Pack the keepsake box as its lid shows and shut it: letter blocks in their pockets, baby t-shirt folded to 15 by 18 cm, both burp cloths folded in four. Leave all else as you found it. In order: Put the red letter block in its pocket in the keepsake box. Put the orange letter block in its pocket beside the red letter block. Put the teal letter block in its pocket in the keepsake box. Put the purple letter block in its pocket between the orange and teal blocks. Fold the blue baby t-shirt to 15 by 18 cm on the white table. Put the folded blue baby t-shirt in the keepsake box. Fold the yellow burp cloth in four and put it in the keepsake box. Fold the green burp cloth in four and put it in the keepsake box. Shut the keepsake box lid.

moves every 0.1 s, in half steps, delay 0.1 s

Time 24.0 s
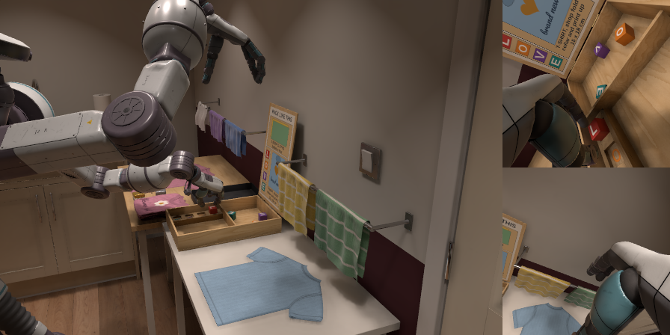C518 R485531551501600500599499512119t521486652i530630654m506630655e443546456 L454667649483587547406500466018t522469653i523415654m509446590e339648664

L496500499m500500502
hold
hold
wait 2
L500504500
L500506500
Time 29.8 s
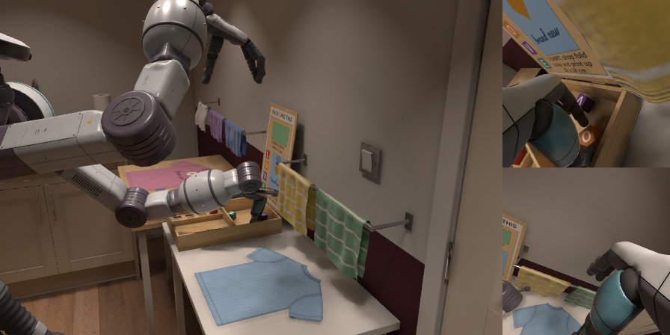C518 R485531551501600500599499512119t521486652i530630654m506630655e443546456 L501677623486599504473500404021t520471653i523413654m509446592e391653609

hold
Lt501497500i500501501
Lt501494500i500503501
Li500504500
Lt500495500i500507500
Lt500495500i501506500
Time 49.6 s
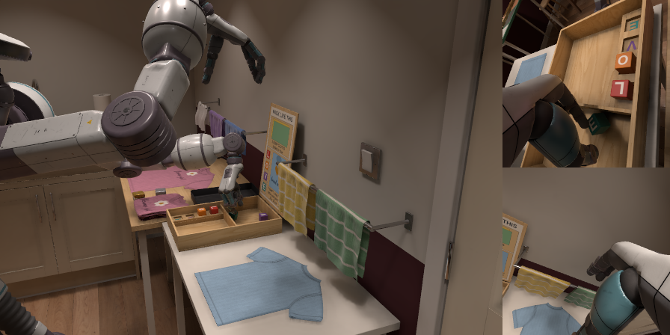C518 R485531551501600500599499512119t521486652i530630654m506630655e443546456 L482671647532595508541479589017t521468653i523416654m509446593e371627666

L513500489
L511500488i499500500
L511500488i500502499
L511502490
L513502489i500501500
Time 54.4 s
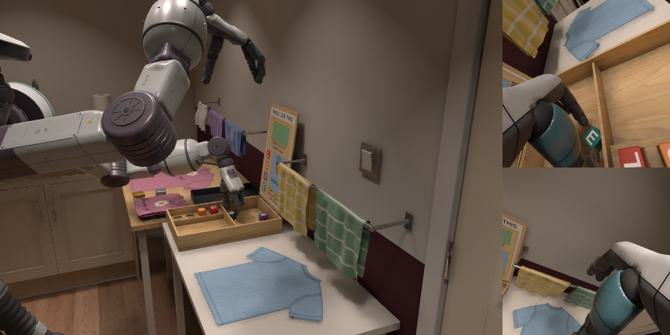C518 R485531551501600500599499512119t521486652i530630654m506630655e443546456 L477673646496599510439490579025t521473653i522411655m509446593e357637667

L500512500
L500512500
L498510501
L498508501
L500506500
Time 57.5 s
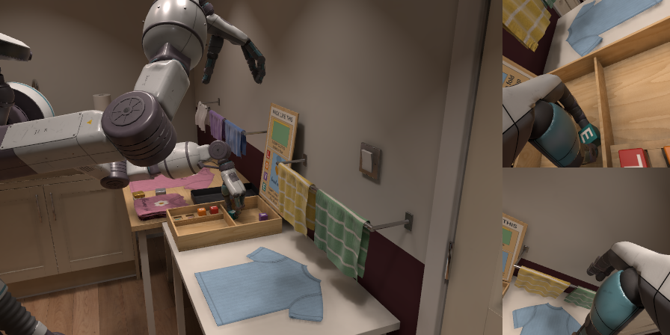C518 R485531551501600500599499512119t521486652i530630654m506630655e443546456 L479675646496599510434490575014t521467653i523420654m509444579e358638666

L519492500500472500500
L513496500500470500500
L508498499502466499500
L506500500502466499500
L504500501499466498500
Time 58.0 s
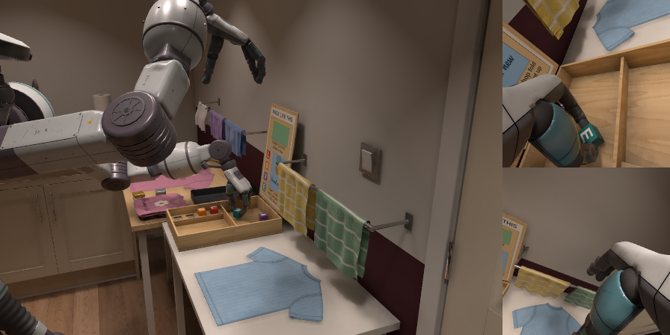C518 R485531551501600500599499512119t521486652i530630654m506630655e443546456 L484674646493599508417489554014t521467653i523420654m509444578e359640664

L504498501499466498500
L504500501502466499500
L504500501502468499500
L506502500500468500500
L506500500500466500500
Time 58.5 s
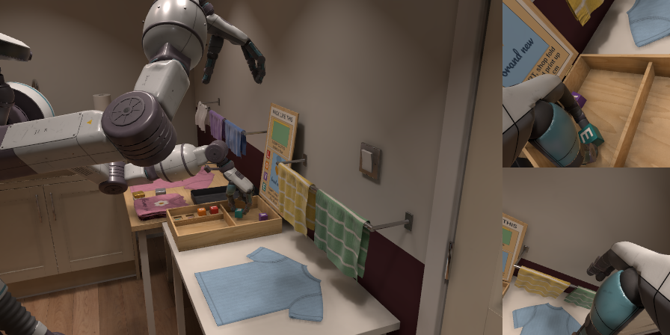C518 R485531551501600500599499512119t521486652i530630654m506630655e443546456 L485674646491599506404490526014t521467653i523420654m509444578e357643662

L506500500500466500500
L504500501502466499500
L504500501502468499500
L504500501502468499500
L506502500500466500500
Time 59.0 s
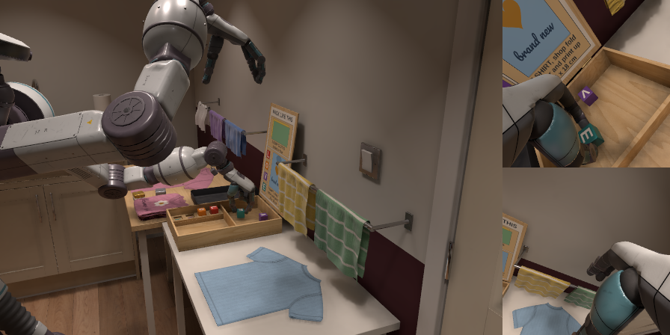C518 R485531551501600500599499512119t521486652i530630654m506630655e443546456 L486674646490599503401490496014t521467653i523420654m509444578e357646658

L504502501500466500500
L504500501502466499500
L502500499502466499500
L504502499502468499500
L504504501500470500500
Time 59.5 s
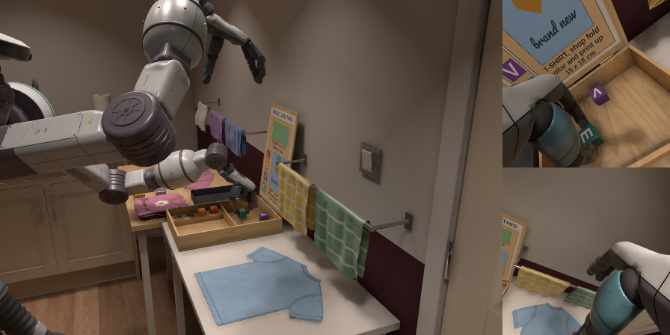C518 R485531551501600500599499512119t521486652i530630654m506630655e443546456 L487674646489599499407490465014t521467653i523420654m509444578e360650653

L504508501500472500500
L504510501500478500500
L502512499503484501500
L501506502503490501500
hold
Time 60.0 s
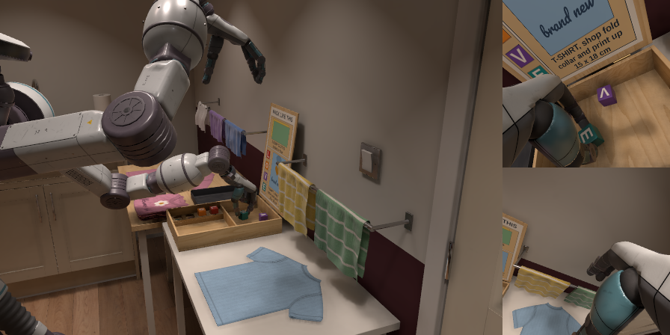C518 R485531551501600500599499512119t521486652i530630654m506630655e443546456 L488676646490599497417490445014t521467653i523420654m509444578e363652648

L500500500
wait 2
Lt501496499i501504499
Lt499500500i500501500
Lt500501500i500499500
hold
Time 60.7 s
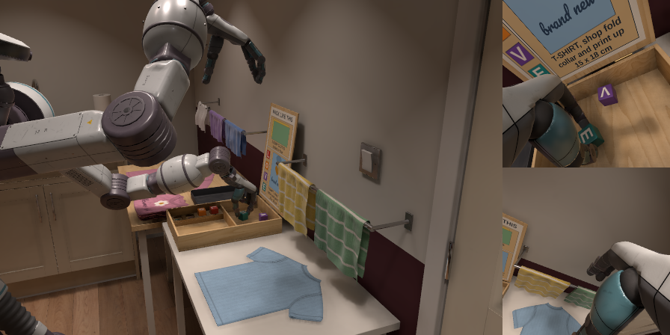C518 R485531551501600500599499512119t521486652i530630654m506630655e443546456 L488677646489599497418490443016t521468653i523419655m509444578e363653647

Lt501501500i500499500
Li500499500
Lt500505500i499494500m500500501
Lt500508500i499491500m500501506
Lt500510500i499489500m500500507
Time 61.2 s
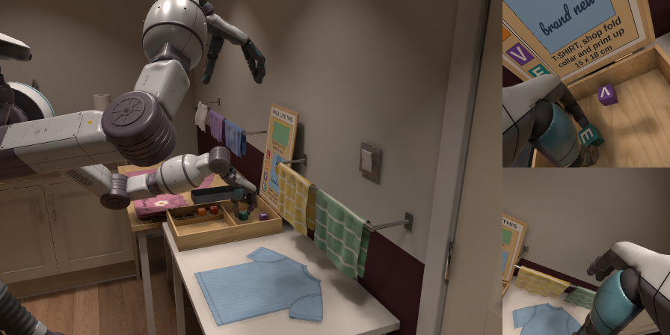C518 R485531551501600500599499512119t521486652i530630654m506630655e443546456 L488677646489599497418490443021t521471653i523415655m509444579e363653647

Li499492500m500500507
Lm500500507
Lm500501506
Lm500501505
hold
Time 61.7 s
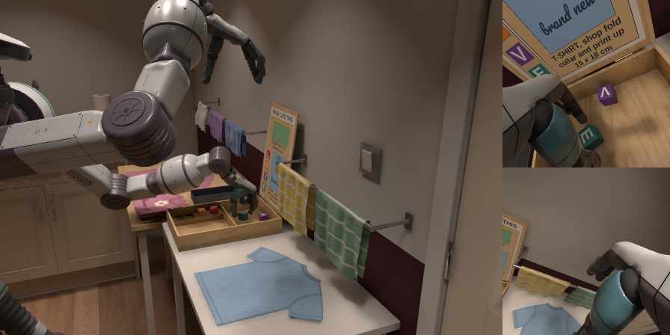C518 R485531551501600500599499512119t521486652i530630654m506630655e443546456 L488677646489599497418490443034t521479653i521405655m509445591e363653647

hold
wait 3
L499500498500506500500
L499500498503516501500
L500500500504524501500
L500500500504530501500
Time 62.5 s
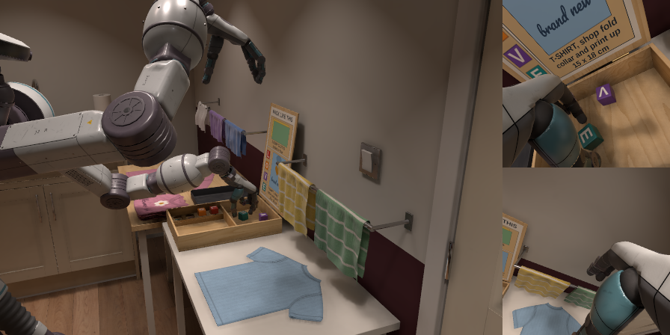C518 R485531551501600500599499512119t521486652i530630654m506630655e443546456 L488677646489599499415490448034t521480653i521405655m509446592e362652648

L499500498505532502500
L501500497505532502500
L501500497504532501500
L499500498504532501500
L499500498505532502500
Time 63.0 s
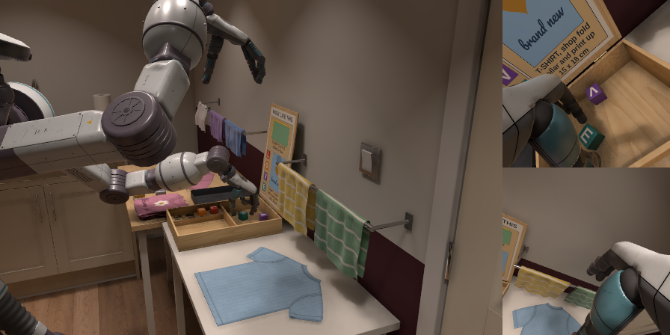C518 R485531551501600500599499512119t521486652i530630654m506630655e443546456 L488677646488599507404491473034t521480653i521405655m509446592e360649653

L500500500505532502500
L499500498504532501500
L499502498504532501500
L499500498505532502500
L499500498505532502500
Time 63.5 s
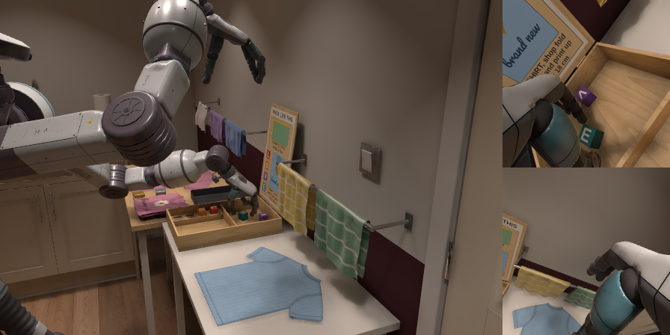C518 R485531551501600500599499512119t521486652i530630654m506630655e443546456 L488677646491598516401490502034t521480653i521405655m509446592e359645658

L499500498505532502500
L500500500505532502500
L499500498503530503500
L499500498503530503500
L497500499504532501500
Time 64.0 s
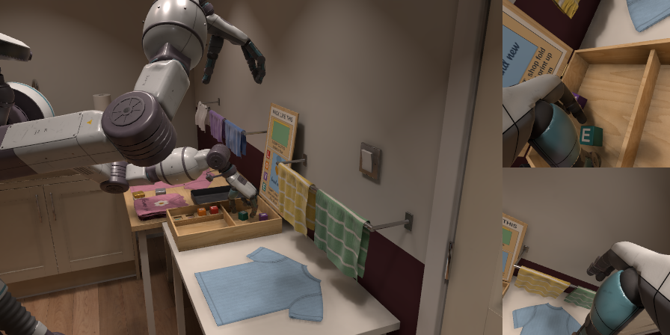C518 R485531551501600500599499512119t521486652i530630654m506630655e443546456 L488677646494597523406487530034t521480653i521405655m509446592e359641662

L498500501504532501500
L497502499505532502500
L499500498505532502500
L499500498505532502500
L500500500505532502500
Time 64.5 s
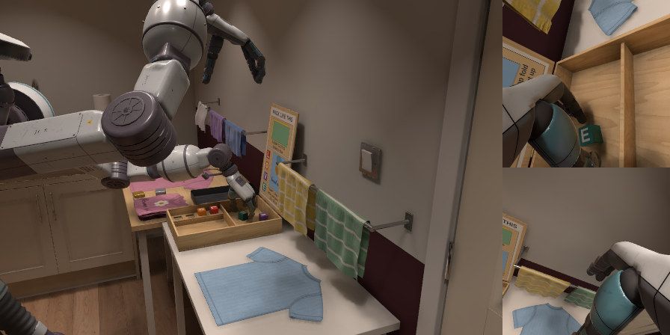C518 R485531551501600500599499512119t521486652i530630654m506630655e443546456 L488677645500596529419484556034t521480653i521405655m509446592e360638665

L498502501505528502500
L500500500503524501500
L499500498503518501500
L499500498503512501500
hold
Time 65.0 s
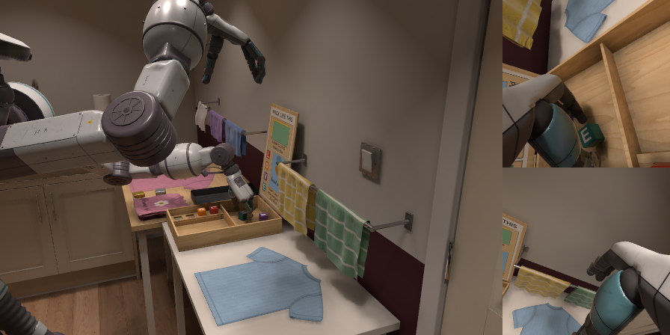C518 R485531551501600500599499512119t521486652i530630654m506630655e443546456 L488677645506595531434480572034t521480653i521405655m509446592e361635666

L500500500
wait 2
Lt500497500i500503500
L500502500497500499500t500495500i500505500
hold
L497502499497500499500t500496500i500505500
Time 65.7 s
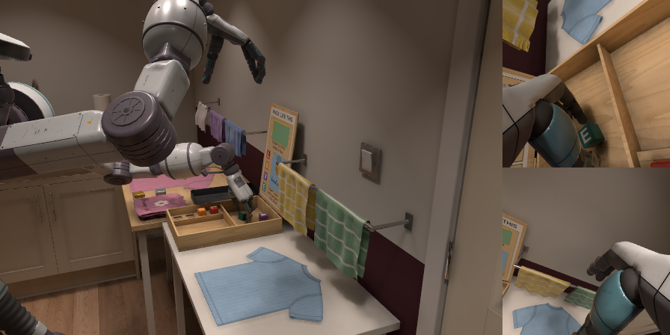C518 R485531551501600500599499512119t521486652i530630654m506630655e443546456 L488677645507595531436480575030t521477653i522408655m509446592e361635667

L497502499t500497500i500505500
L500504500497500497500t500497500
L500502500t500497500i500502500
Lt500499500i500502500
Lt501496499i501506499m500500498
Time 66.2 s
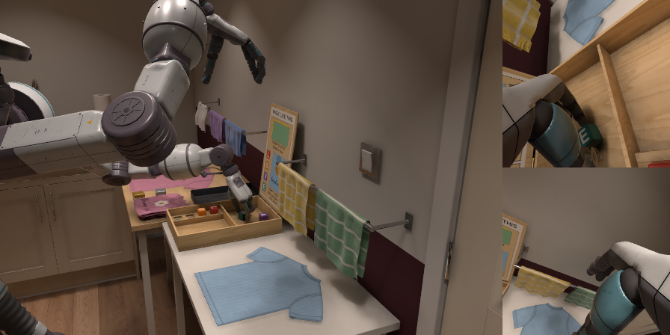C518 R485531551501600500599499512119t521486652i530630654m506630655e443546456 L488678645509595529436483575022t521472653i522414655m509446592e360636667

Lt500499500i500500501m500500501
Lt500499500i500501500m500500501
Li500497500
Li500503500
Lt500497500i501504500
Lt499496500i500505500
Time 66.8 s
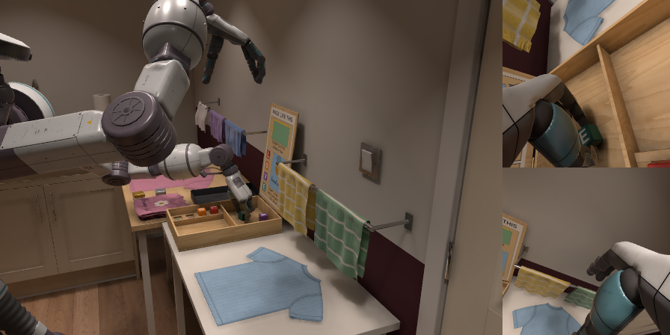C518 R485531551501600500599499512119t521486652i530630654m506630655e443546456 L488678645509595529436483575019t522470653i523416655m509446593e360636667

Li501506500
Lt500501500i500501500
Lt501496499i501505498m500500499
Lt502491498i501508497m500501496
Lt501488498i501510497
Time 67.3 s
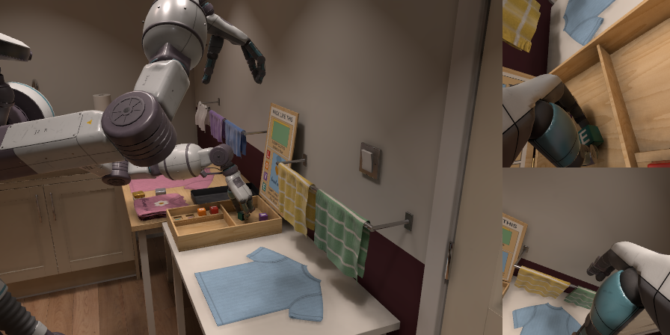C518 R485531551501600500599499512119t521486652i530630654m506630655e443546456 L488678645509595529436483575015t521468653i524420654m509446592e360636667

Lm500500496
Lm500500496
Li501510498m500500496
Lm500500496
hold
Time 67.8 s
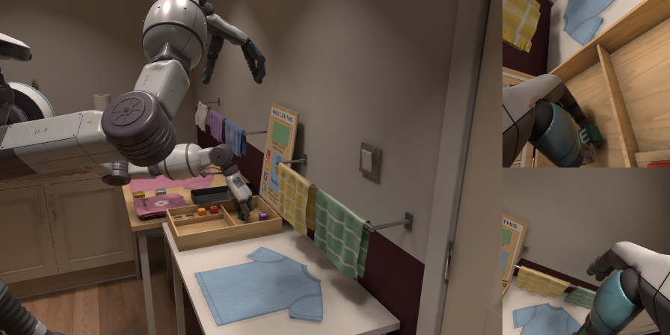C518 R485531551501600500599499512119t521486652i530630654m506630655e443546456 L488678645509595529436483575013t521467653i523420655m509446586e360636667

Lm500500496
hold
L500498500m500500496
L500486500
L500468500m500499498
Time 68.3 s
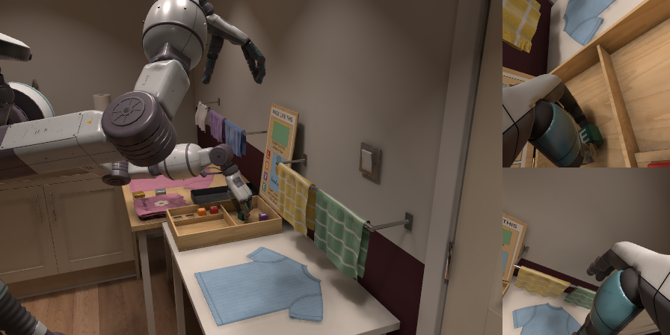C518 R485531551501600500599499512119t521486652i530630654m506630655e443546456 L488677645509595529436483575013t521467653i523420655m509446580e360636667

L500448500
L498438501
L489440498500494500500
L478452497500488500500
L462472494500478500500
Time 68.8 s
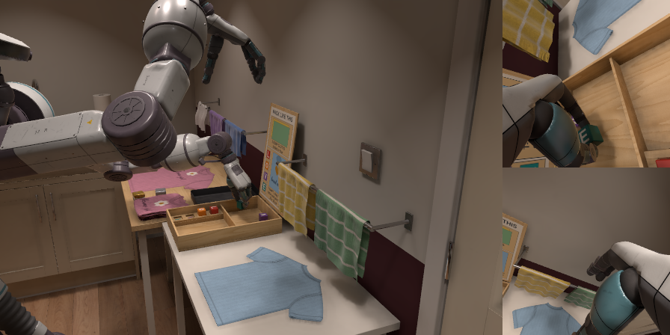C518 R485531551501600500599499512119t521486652i530630654m506630655e443546456 L486664645509595530434483573014t521467653i523420655m509445579e361632669

L451490494500472500500
L445498494498468501500
L445498494498468501500
L445500494500468500500
L447500493500468500500
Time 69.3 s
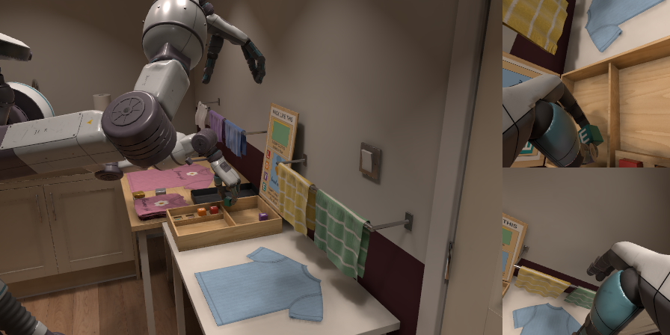C518 R485531551501600500599499512119t521486652i530630654m506630655e443546456 L473661643501595530417483553014t521467653i523420655m509445579e350633674

L447498493500468500500
L445498494501468502500
L445500494501468502500e463498511
L444500492500468500500e465500510
L445498494500468500500
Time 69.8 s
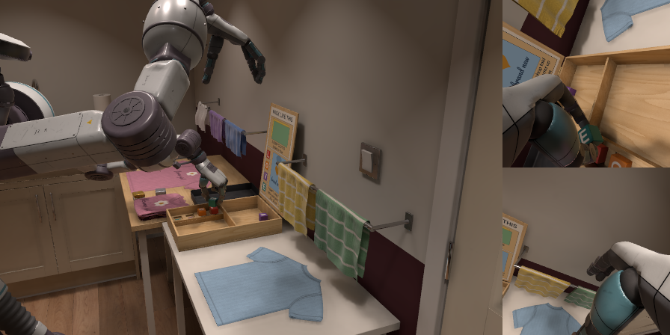C518 R485531551501600500599499512119t521486652i530630654m506630655e443546456 L458661641492595529405483527014t521467653i523420655m509445579e339634676

L445500494501468502500
L445498494501468502500
L445500494499468503500
L445500494500468500500
L445500494500468500500
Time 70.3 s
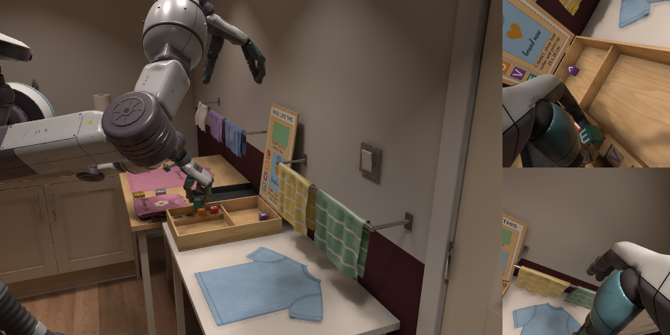C518 R485531551501600501599499512119t521486652i530630654m506630655e443546456 L443660640483595525401483498014t521467653i523420655m509445579e330635678

L445500494501468502500
L446500496501468502500
L450510496501472502500
L456522496501476502500
L470536498
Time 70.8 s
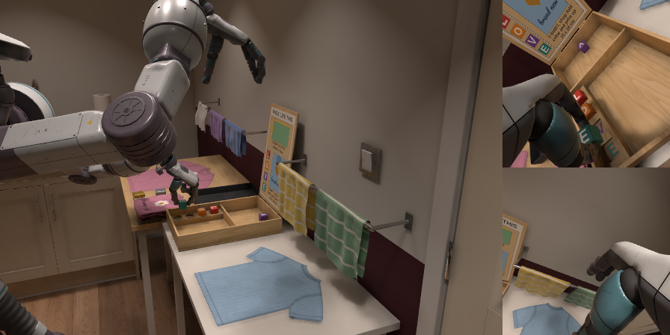C518 R485531551501600501599499512119t521486652i530630654m506630655e443546456 L428661638477595520406484471014t521467653i523420655m509445579e322638677

L483542500501496502500
L490536501
L494526500t502491498m500499500
L497514499
hold
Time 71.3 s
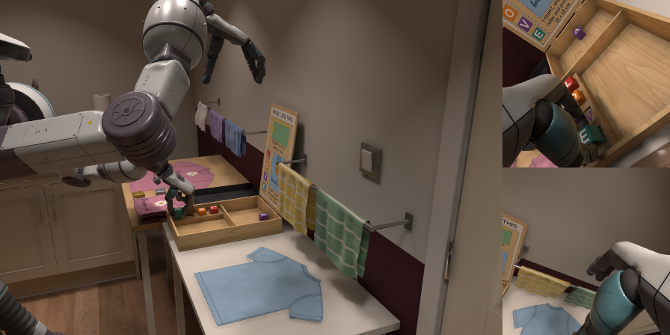C518 R485531551501600500599499512119t521486652i530630654m506630655e443546456 L424670638476595519407483467014t521467653i523420655m509444579e317640675

hold
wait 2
L501502502
L501504502
L501504502
L501504502
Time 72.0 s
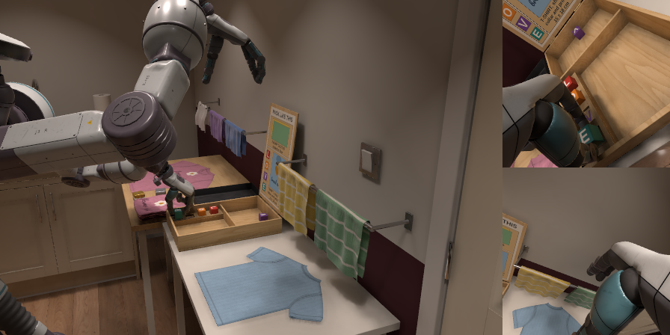C518 R485531551501600500599499512119t521486652i530630654m506630655e443546456 L424671638476595519407483467014t522467653i523420655m509444579e316640675

L500504500
L500504500
L500504500
L498506501
hold
